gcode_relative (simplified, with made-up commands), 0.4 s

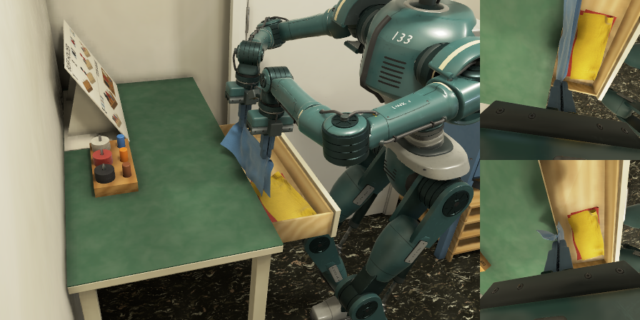R 394 -206 897, 5 1 -100, -100 1 -5, 2. L 389 -34 897, 5 -1 -100, -100 1 -5, 2. Base. Camera 798 952 1583, -27 -79 -55, -95 30 4

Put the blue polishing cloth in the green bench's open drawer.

T1 G91 G1 X-6.7 Y0.3 Z-39.0 A0.0 B0.0 C0.0 S0.0
T2 G91 G1 X-7.0 Y1.2 Z-39.8 A0.0 B0.0 C0.0 S0.0
